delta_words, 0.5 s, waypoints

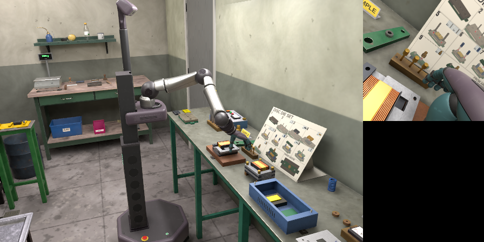R 304 705 1495, 1 100 3, 96 -2 29, 88, tips 14 -5 124, 21 99 125, 4 99 125, -12 99 122, -28 99 105. Base. Camera 1625, -1 33 94, 100 4 0

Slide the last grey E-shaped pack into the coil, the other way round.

R left 6 away 19 open 1t503500500i500500500m500501500r500500500l500499500
